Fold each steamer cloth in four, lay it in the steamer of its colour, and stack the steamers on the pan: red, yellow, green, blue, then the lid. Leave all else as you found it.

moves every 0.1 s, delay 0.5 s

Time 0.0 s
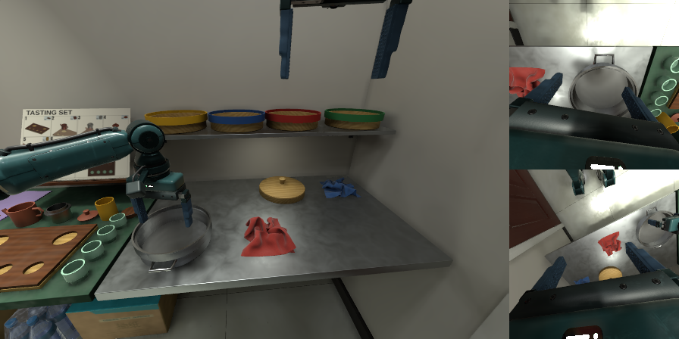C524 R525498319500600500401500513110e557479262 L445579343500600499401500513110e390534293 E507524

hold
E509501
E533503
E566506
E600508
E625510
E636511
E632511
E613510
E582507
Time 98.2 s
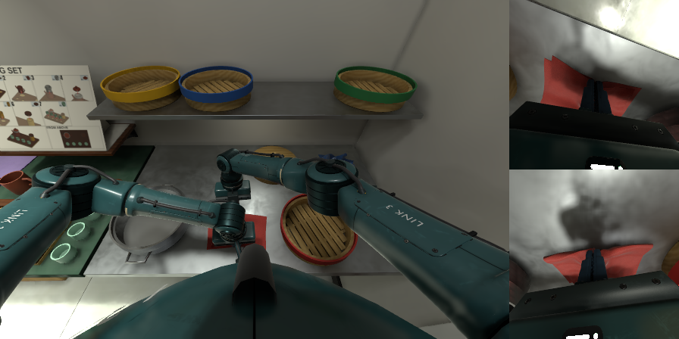C546 R483646337502597478600500509002e535566303 L486648311498599516400500491004e416567301 E500546

R500499500
hold
hold
hold
R500494500 L500494500
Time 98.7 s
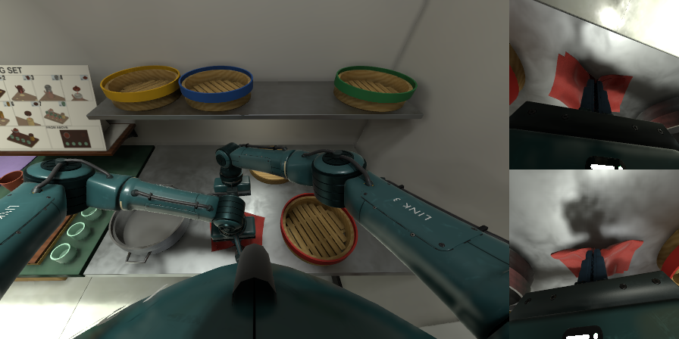C546 R483641337502597478600500509002e538562305 L486642311498599515400500491004e415565302 E500546

R500487500 L500487500
R501478500 L501479500e499487504
R502474499 L502477499e500485505
R503473500 L503476500
R503476500 L503478499
R504478499500501501500 L503481499
R505481499 L505485499500501500500
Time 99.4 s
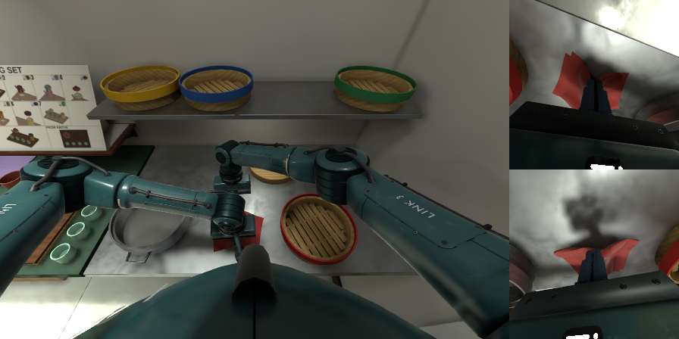C546 R483638337502597478600500509002e539561306 L486639311499599516400500491004e415563302 E500546

R509484499500502500500 L508488499500503500500
R514486499499504500500e519488504 L512489499500504500500
R520488499499505500500 L516491498500505500500
R525489499500505500500 L518493498500505500500
R523492498500503500500 L516496498500504501500
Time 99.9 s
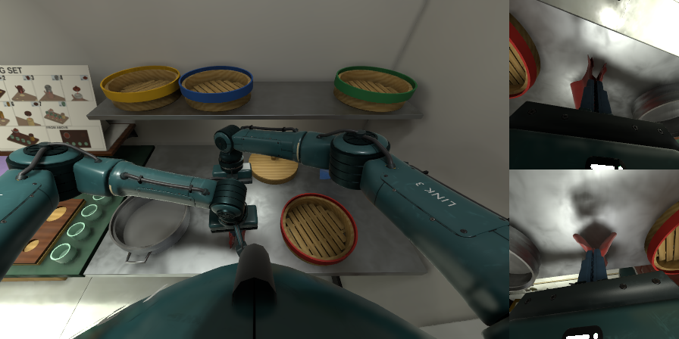C546 R484626336502597478600500508002e545554309 L487628311498599516400500491004e415557304 E500546

R517495499500502500500 L513497499
R509499499 L508499499500501500500
R503500500
hold
hold
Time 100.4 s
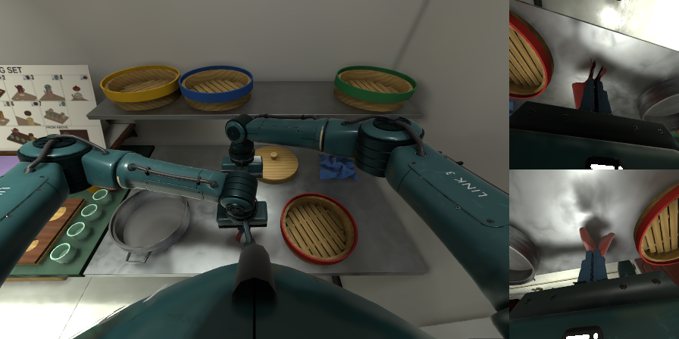C546 R491619336500597477600500503002e557549311 L493623310500599516400500497004e420555306 E500546

hold
hold
hold
hold
hold
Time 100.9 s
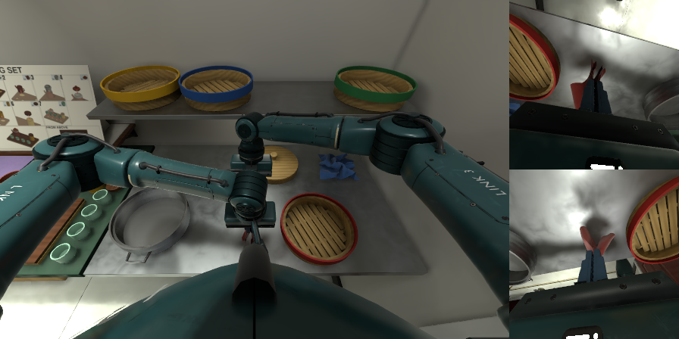C546 R497617336500597478600500500002e562548311 L498622310500599516400500500004e424555308 E500546

hold
hold
hold
hold
R500500500500501500500
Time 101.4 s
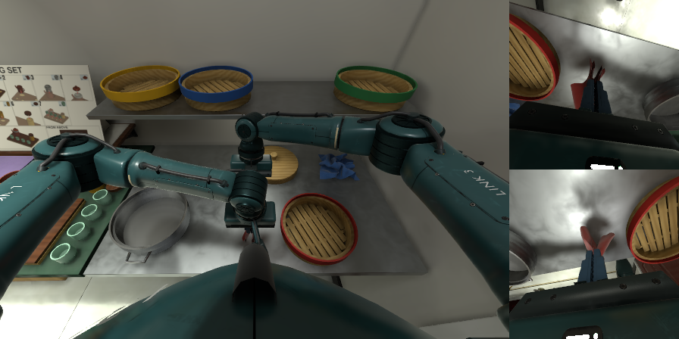C546 R497617336500597478600500500002e562548311 L497622309500599516400500500004e424555307 E500546

hold
hold
hold
hold
hold
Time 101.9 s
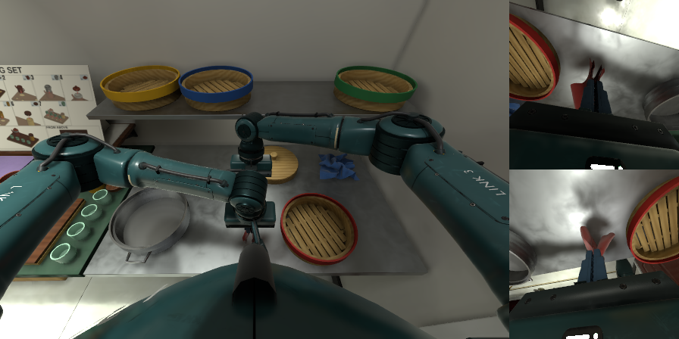C546 R497617336500597478600500500002e562548311 L497622310500599516400500500004e424555307 E500546

hold
hold
hold
R505500499 L505500500
R510500499 L510500500499501499500
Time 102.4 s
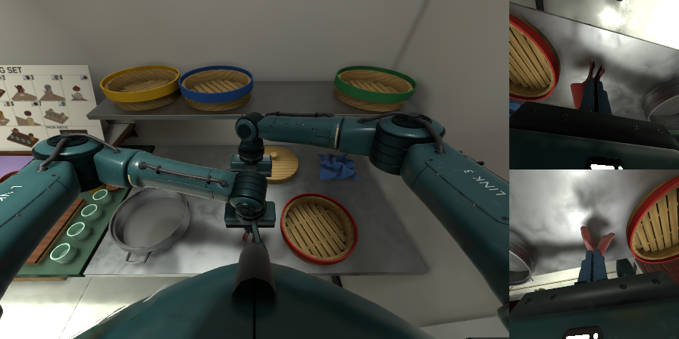C546 R497617336500597478600500499002e562548311 L497622310500599516400500500004e424555307 E500546

R517500499 L517500499
R521501498 L521500499499500499500e519500504
R523501498 L523501498500500499500
R524502498 L523501499500500498500
R523502499 L523502499
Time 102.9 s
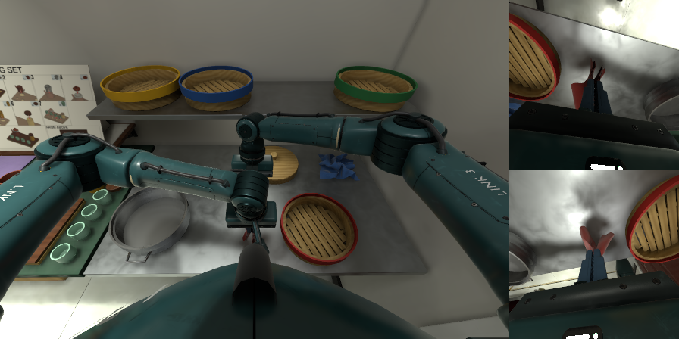C546 R499617335500597478600500499002e563548311 L499622310500599516400500500004e425556308 E500546

R523502499e519497496 L522502499499500498500
R523503499e518495496 L522503499499500498500
R523503500499500501500e520498494 L522503499500501497500
R522504500 L521504500500501497500
R522505500500500501500 L520505500500500497500
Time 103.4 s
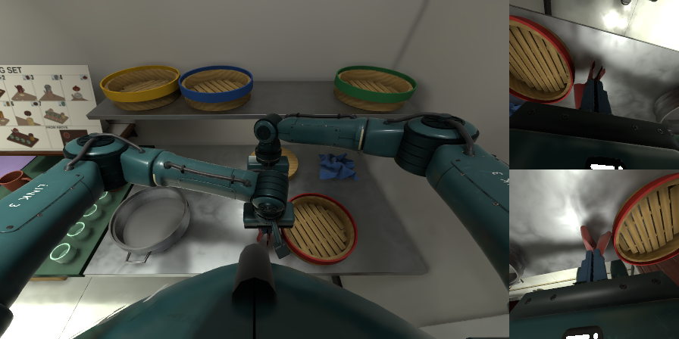C546 R510618335499598478600500499002e573548310 L510622309502599515400502500004e433557309 E500546

R522507499500500502500 L520506500500500497500
R522508499500500502500 L520506500500500497500
R521508500500500502500 L519507500500500497500
R521508500 L518508500
R521510500500500502500 L518508499500500498500
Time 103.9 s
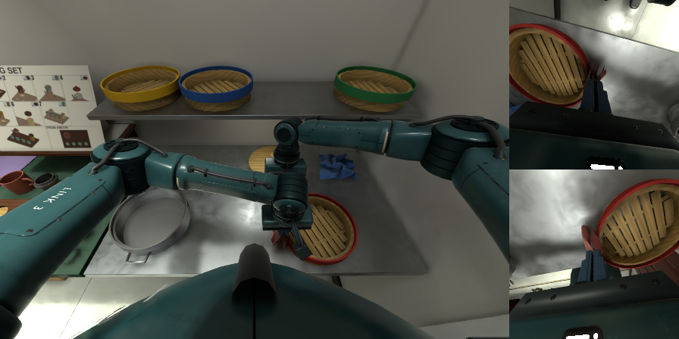C546 R521620334498597477600501500002e582548307 L521624309506599513400506501004e443559309 E500546

R521511500 L518508500500500497500
R520511500500500502500 L518509500501500497500e513504497
R520511500e513501492 L518510500500501497500e514503497
R519513499500500501500e512501492 L517511500500501498500
R518513500500500502500 L516511500500500498500
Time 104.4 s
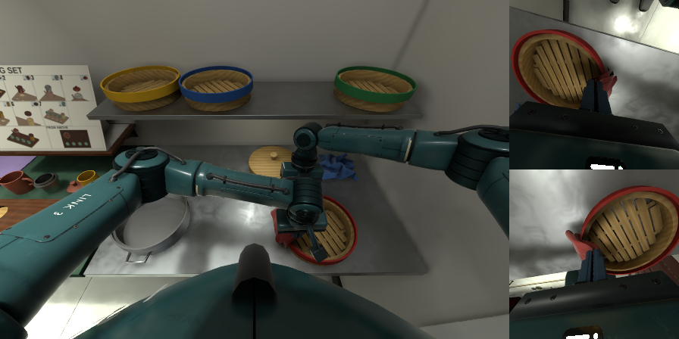C546 R533624334496597477600504500002e592550303 L531628309510599513401510500004e450563307 E500546

R518514500500500502500 L516511500500500498500
R518514500 L516512500500500498500
R518515500500500501500 L516512499500500498500
R519515499500500502500 L516512500
R519514500 L516512500
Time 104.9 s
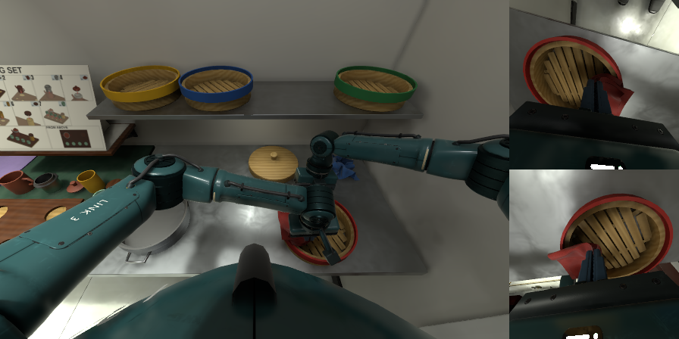C546 R543630334493597477600507500002e599551299 L540633309514598513401514501004e457565306 E500546

R519514500500500502500 L516512500501500498500
R518513500500500502500 L516512500
R517513500 L515511500
R515511500500501501500 L513509499
R511508499500501501500 L510507500500500499500
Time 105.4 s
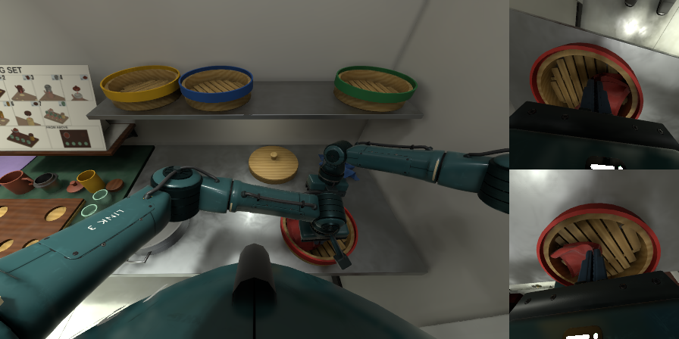C546 R552638334489597477599511500002e603555295 L548639309517598513401517500004e465569302 E500546

R506504500
hold
hold
hold
R502499500500499500524 L503498500500500500522
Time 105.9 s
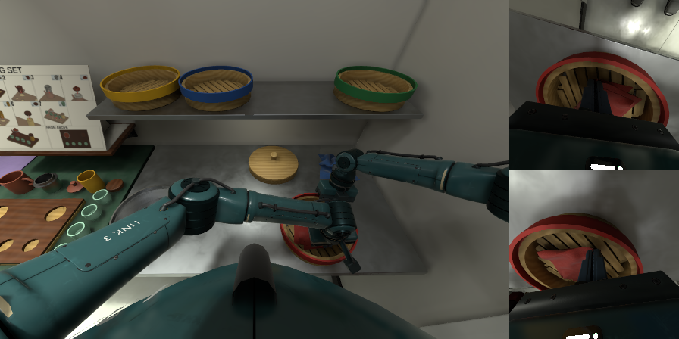C546 R560644334487596477599513499002e607558291 L555644308518597514402518500004e472572297 E500546

R503497500 L505497501
R503497500501499500500
L501499501
hold
hold
hold
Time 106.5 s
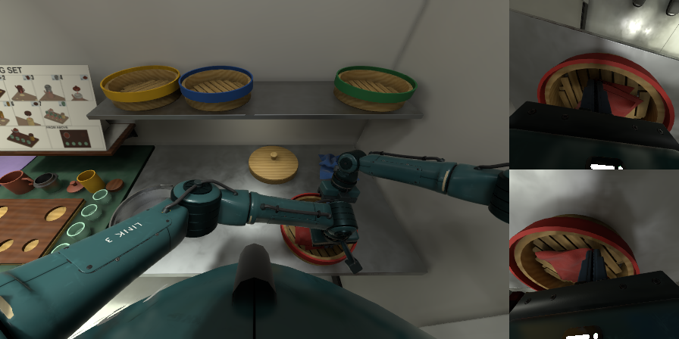C546 R562644334487596477599514499005e607558290 L557645309519597514402519500008e474573297 E500546

R502497499 L502497500499500497500
R503494499499500501500 L504493501499500493500
R505489500e504492499 L506488502500500490500e486498507
R505486500 L507484501500500489500e485497508
R504483500 L505481500500500492500e489495507
R502482501500501500503 L503481498500500497503
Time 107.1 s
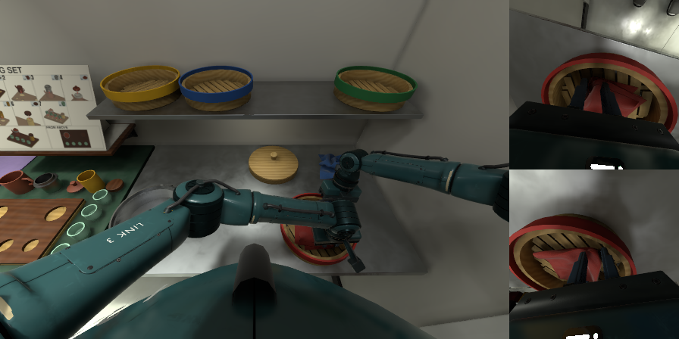C546 R563644334487597478599514500026e608557290 L558644309519597514402519500026e475572296 E500546

R501482503501502498500 L501482497500500501500
R502484504501503497503 L499484497499500503505
R502485505501505496500 L495485498499500505500
R502486507502506495504 L491487497498501506505
R502487509503506494500 L487487497498501506500
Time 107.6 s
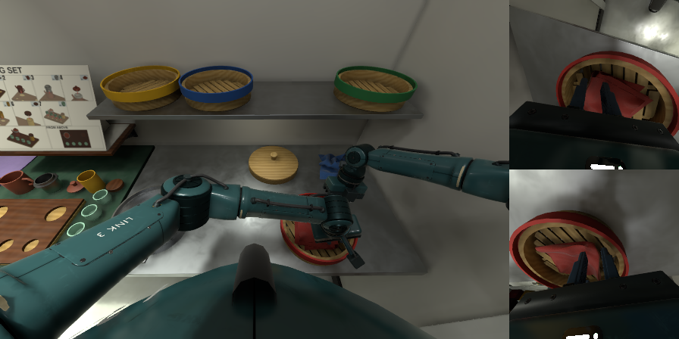C546 R565638334486596477599514500026e611554289 L561638309533593513406534500026e469572299 E500546

R503488511503506494503 L484488497498501506505
R502489513502506494500 L481489497498500506500
R502491514502505494500 L479491498499500506500
R502493512502504495500 L481493498499500505500e490493506
R502496508501503497500 L485495498499500503500e492492506
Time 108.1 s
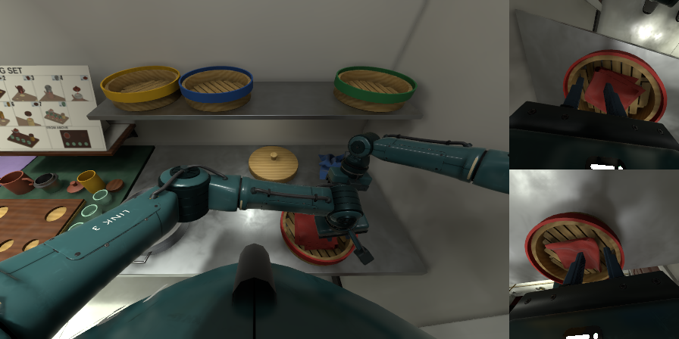C546 R566630336490597480599509494036e612550289 L559630308528595512404528500039e469567301 E500546

R501498505501502498500 L492498499499500502500e495496503
L497500499499500501503
R500500500500500500500
L500500500
R500500500
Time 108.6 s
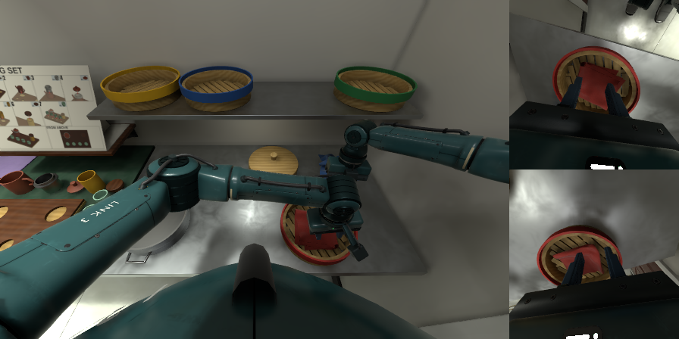C546 R567625342498599485599500485039e609547291 L551625306519598509402519500044e465564304 E500546

hold
hold
hold
R500498500501503500500 L497501502
R500496500501507500500 L494501505500501501500
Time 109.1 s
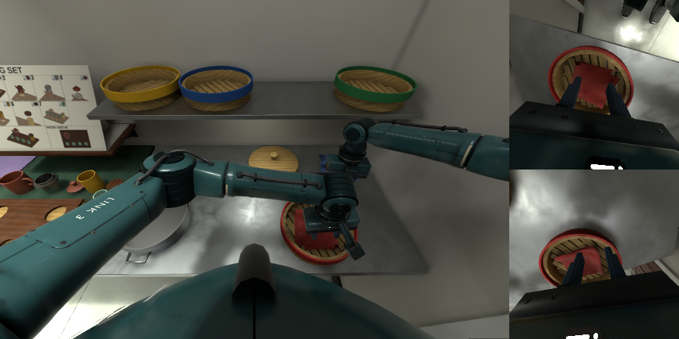C546 R568624344500599486598498483039e608547292 L547623306517598508401517500047e463563305 E500546

R501493501502511499500 L489502508499501502500
R501491501502513499500e504493497 L487503509499500503500
R502490502502514499500e505492496 L485503510499500503500
R502490501502515499500e505493496 L485503510499500503497
R501490501502515499500 L485503511499500503500
R501490502502515499500 L485503511498500503500
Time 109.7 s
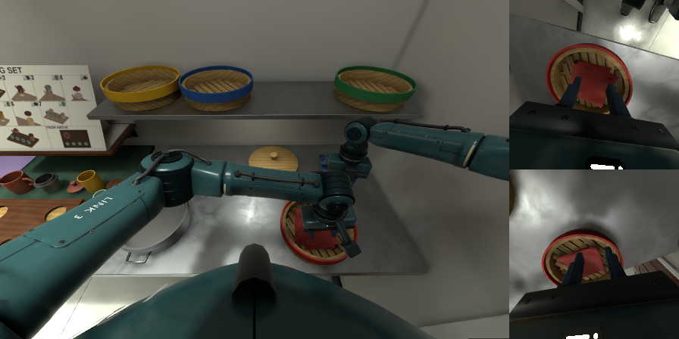C546 R567623344499599486598498478039e609547292 L546624307517598508401517500047e462563305 E500546

R502491502502515499500 L485503510498500503500
R502490502503515499500 L485503510499500503500
R501490501503515499500 L486503510499500503500
R501490501502515499500 L485503510499500503500
R502491501502515498500 L486503510499500503500
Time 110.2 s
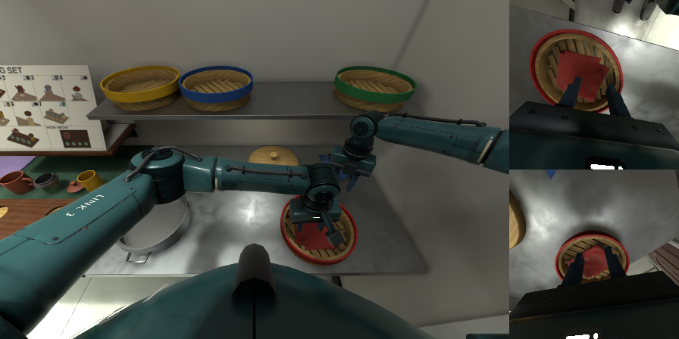C546 R568618344498600491589497454039e611544290 L539625312512599506401512500047e458562306 E500546

R502490502502515498500 L485503511499500503500
R501490502502515499500 L485503510498501503500
R501490502502514499500 L485503510498500503500
R501492501502512499500e503494497 L488502508499500503500
R501495500502509500500e503494497 L492501506
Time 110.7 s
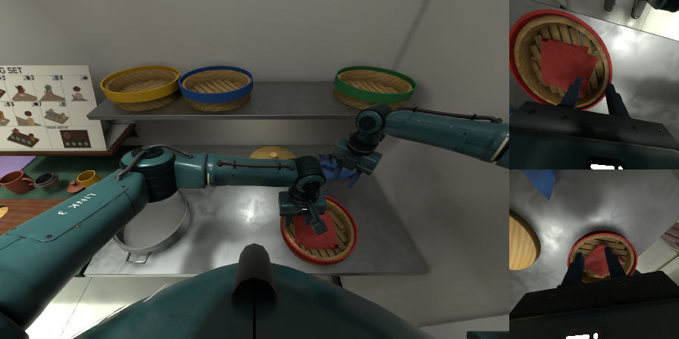C546 R569613345498600495573498432039e613542288 L531627317506600503400506500044e454562307 E500546

R501497500 L496501503500500501500
R501499500500501500500
hold
L500500500
L500501500500500500497
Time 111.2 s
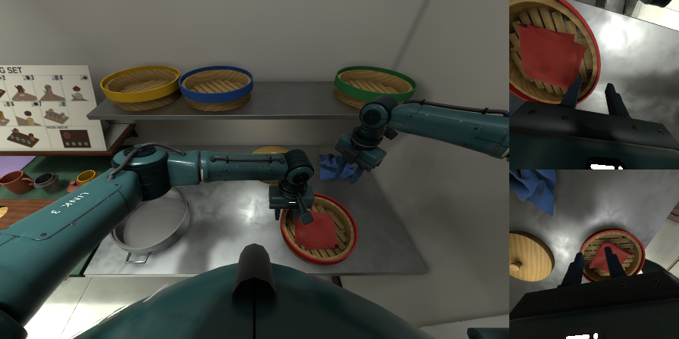C546 R570608346500600500552500415039e615539287 L523628323501600501400501501044e450562308 E500546

L500504500
L500508500500500500497
L500512500
L500515500e502505498
L500514500499500500500e503503499
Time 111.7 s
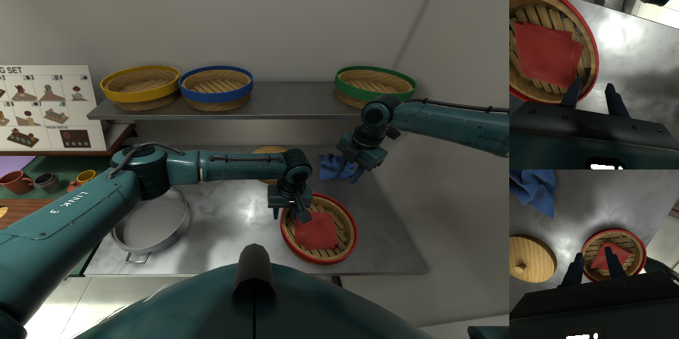C546 R570607346500600500550500413039e615539286 L523628323500600501400500500044e450562308 E500546

L500511500
hold
hold
hold
L499502500
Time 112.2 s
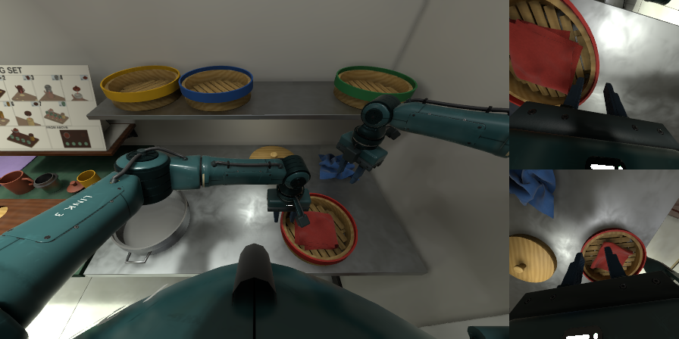C546 R570607346500600500550500413039e615539287 L523634323500600500400500500038e451564307 E500546

L499504500
L500506500
L500506500
L500506500
L500506500
L501506500
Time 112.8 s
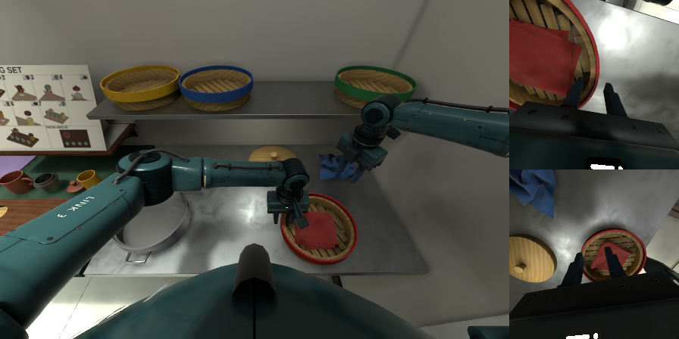C546 R570607346500600500550500413039e615538286 L523636323500600500400500500038e451564307 E500546

L501506500
L500506500
L500506500
L500506500
L500506500
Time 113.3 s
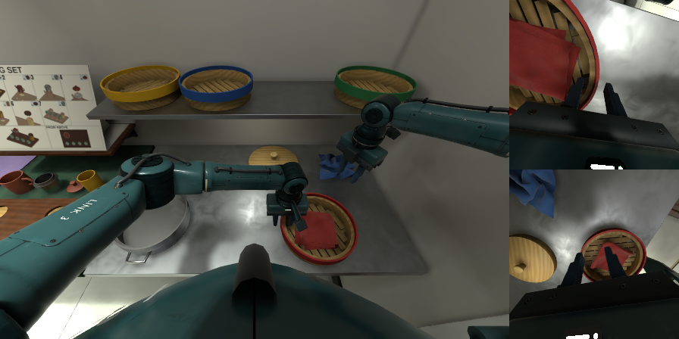C546 R570607346500600500550500413039e615538286 L522639323500600500400500500038e452566306 E500546

L500506500
L500506500
L500506500
L500506499
L500505499
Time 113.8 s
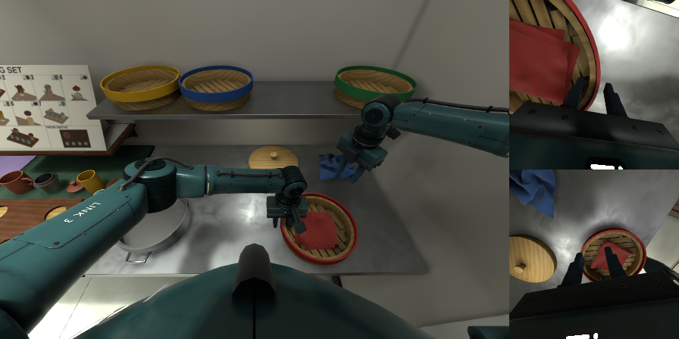C546 R570607346500600500550500413039e615538286 L523642323500600500400500500038e452568305 E500546

hold
hold
hold
L500500501500500500462
hold
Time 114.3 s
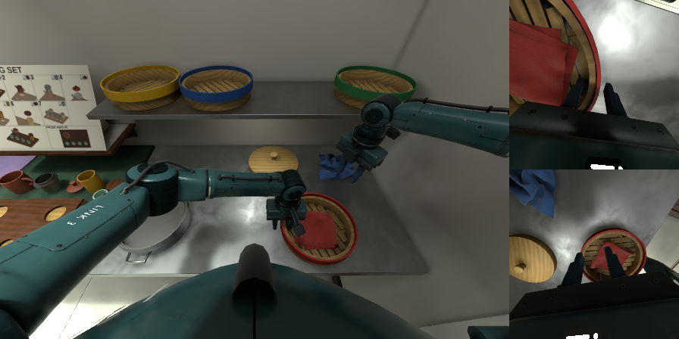C546 R570607346500600500550500413039e615538286 L523646323500600500400500500038e453569305 E500546

hold
hold
hold
hold
hold
hold
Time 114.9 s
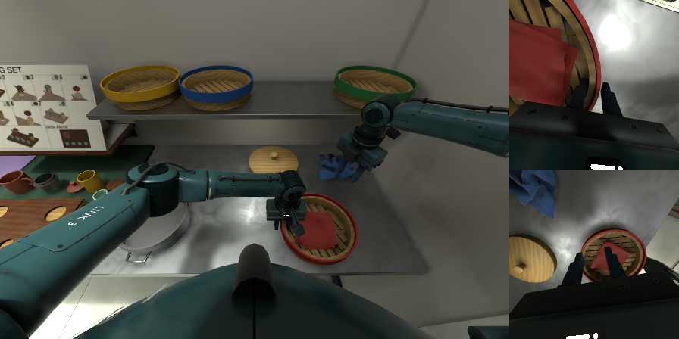C546 R570607346500600500550500413039e615538286 L523646323500600500400500500023e453570304 E500546

R495500500 L499488499
R490500500 L499476499
R485500500500501500500 L499465500
R482500500500503500500 L495461500500500500500e489478509
R481500500500505500500 L488465500
R482500500500507500500 L481475500
R482500500500508500500 L469482501
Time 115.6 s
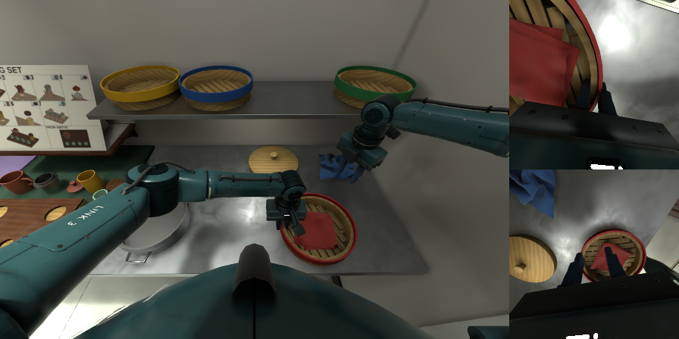C546 R569607346500600500550500413039e615539287 L522645323499600500400499500015e453569305 E500546

R482499500500508500500 L458483503
R482499499500508500500 L450487503
R483499498500508500500 L447490504e449490494
R483500498500508500500 L449494503e453491491
R484499499500508500500 L452497503e456493488
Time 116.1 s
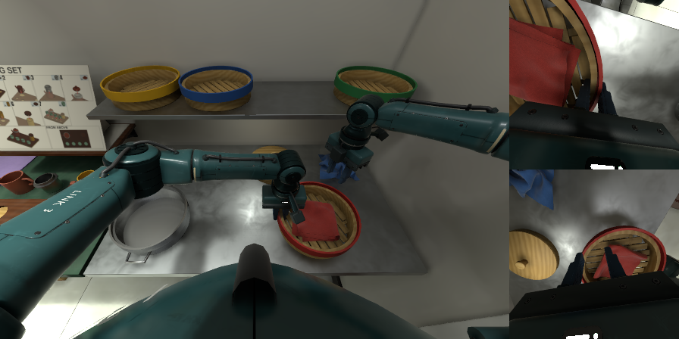C546 R561607346500600500544500410039e611539291 L518628323499600500400499500015e445560309 E500546

R483499498500508500500 L454499502e458496485
R484499498500508500500 L455499503e461494484
R484499497500508500500 L456499503
R485499497500508500500 L455499503
R484498497500508500500 L455499502
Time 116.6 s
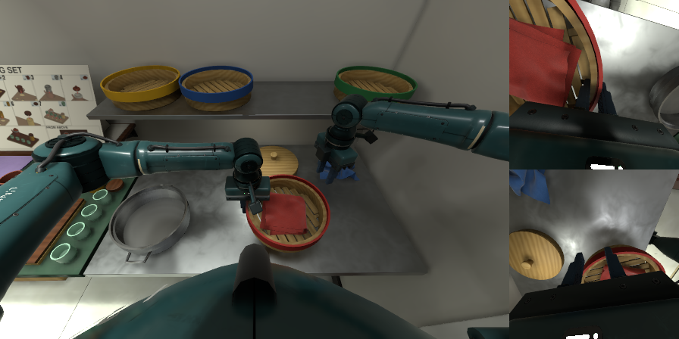C546 R552607345500600500530500405039e606539295 L493622325499600500400499500015e421556307 E500546

R485499496500508500500e492495506 L455500502
R485498496500508500500e492496505 L455499503
R486498496500508500500 L454499503
R486498495500508500500 L455499503
R487499495500508500500 L455500502
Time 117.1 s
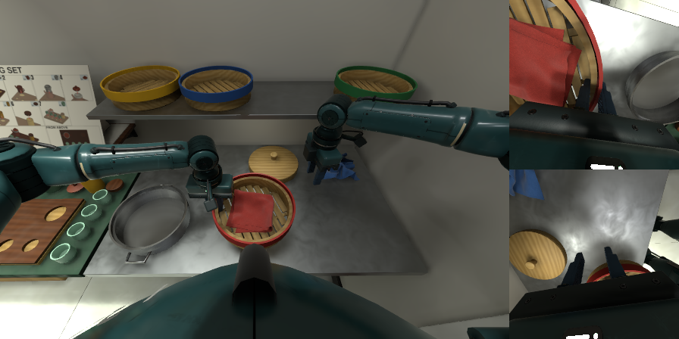C546 R544606344500600500518500402039e602539298 L472622326499600500400499500015e401553298 E500546

R487498495500508500500 L454499502e478490475
R487498495500508500500 L454499502
R488497495500508501500 L455499503
R489498494500508501500 L455500503
R489498494500508500500 L455499503501500499500
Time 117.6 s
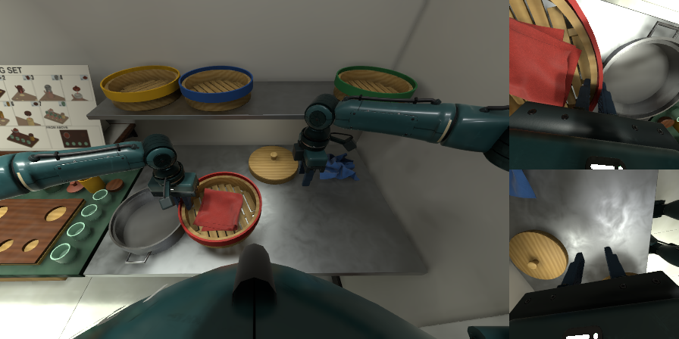C546 R536606342500600500502500400039e598538301 L446622327499600499400499501015e386550285 E500546

R489498494500508500500 L455499502
R490497494500508500500 L455500502
R491497493500508500500 L456501503
R491496493500508500500 L456504503
R492496493500508500500 L457506503
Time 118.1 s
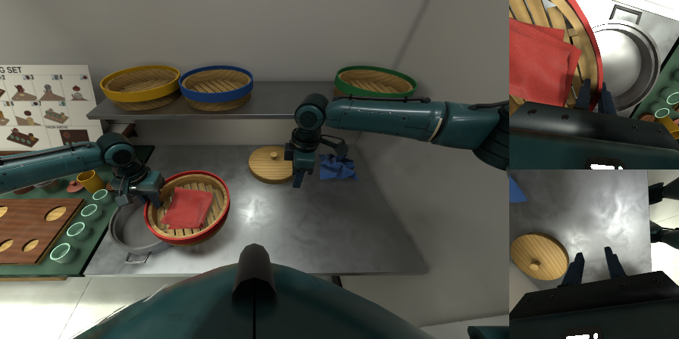C546 R529604339500600500487500401039e595538302 L422621328499600499400499500015e376547273 E500546

R494497494500506500500 L465506502
R496499495500505500500e498497501 L475503502
Re500497500 L487501501
hold
L500500500
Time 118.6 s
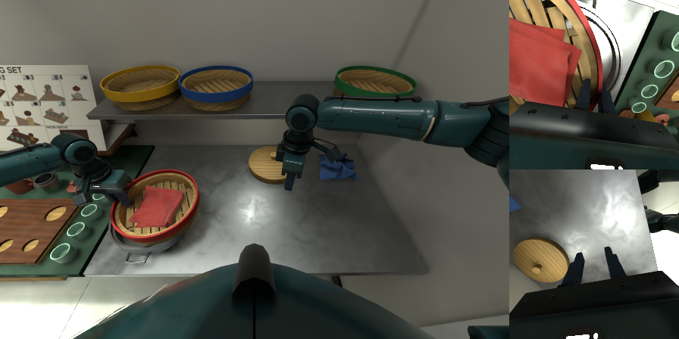C546 R525603336500600500474500404039e592538304 L401622330500600500400500501015e371546263 E500546

R500499500
hold
hold
hold
L501500500
